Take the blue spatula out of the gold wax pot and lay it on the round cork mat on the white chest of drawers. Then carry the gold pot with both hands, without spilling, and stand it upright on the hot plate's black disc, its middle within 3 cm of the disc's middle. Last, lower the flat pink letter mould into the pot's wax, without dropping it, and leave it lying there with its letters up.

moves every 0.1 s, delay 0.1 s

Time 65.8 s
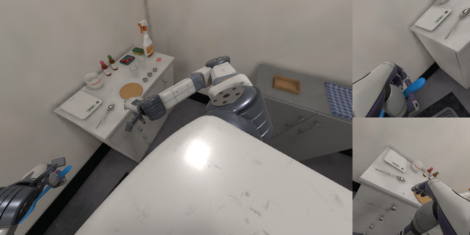C558 R449621328480597515423475558096t515488623i521606624m504606625r487607622l472604602e545579356 L391625259500600500580500440004t518467606i518441608m506455563r490457556l478458551e397597164

B513438485
B512441485
B513443486
B513445487
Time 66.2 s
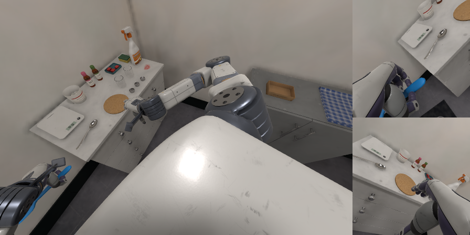C558 R449621328480597515423475558096t515488623i521606624m504606625r487607622l472604602e545579356 L391625259500600500580500440004t518467606i518441608m506455563r490457556l478458551e397597164

B513448488
B513451488
B512454489
B512457490
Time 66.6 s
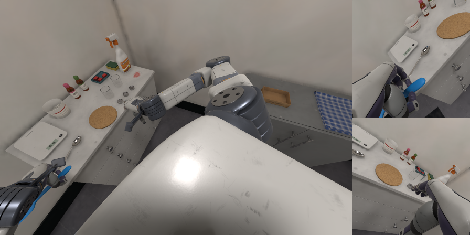C558 R449621328480597515423475558096t515488623i521606624m504606625r487607622l472604602e545579356 L391625259500600500580500440004t518467606i518441608m506455563r490457556l478458551e397597164

B512460490
B511462490
B511465491
B510468492
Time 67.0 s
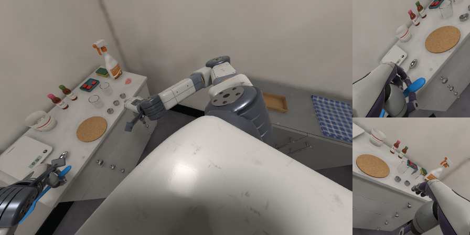C558 R449621328480597515423475558096t515488623i521606624m504606625r487607622l472604602e545579356 L391625259500600500580500440004t518467606i518441608m506455563r490457556l478458551e397597164

B509471493
B509475494
B508478494
B506481495
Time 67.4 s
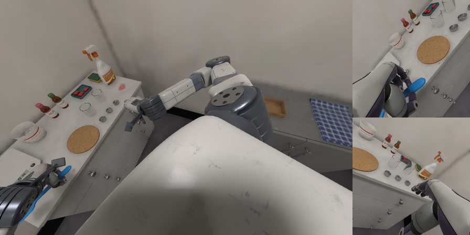C558 R449621328480597515423475558096t515488623i521606624m504606625r487607622l472604602e545579356 L391625259500600500580500440004t518467606i518441608m506455563r490457556l478458551e397597164

B505484496
B504487497
B504490497
B503493498
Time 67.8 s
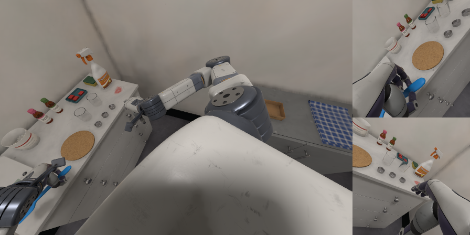C558 R449621328480597515423475558096t515488623i521606624m504606625r487607622l472604602e545579356 L391625259500600500580500440004t518467606i518441608m506455563r490457556l478458551e397597164

hold
hold
hold
hold
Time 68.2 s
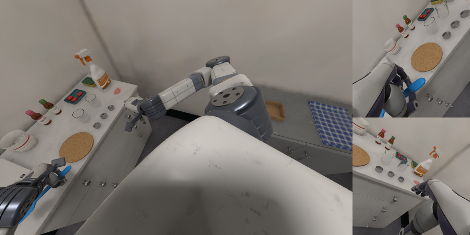C558 R449621328480597515423475558096t515488623i521606624m504606625r487607622l472604602e545579356 L391625259500600500580500440004t518467606i518441608m506455563r490457556l478458551e397597164

hold
hold
hold
hold
